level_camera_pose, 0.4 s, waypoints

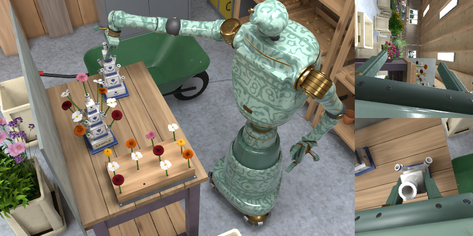R -400 1200 1508, -40 90 -16, -35 1 94, 40. L 527 1547 1057, -67 -17 -73, 4 -98 20, 110. Base. Camera 2330, -2 75 66, 100 3 0
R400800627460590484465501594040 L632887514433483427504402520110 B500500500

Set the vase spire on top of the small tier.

R400803627460590484465501594030 L632887514433482428504402521110
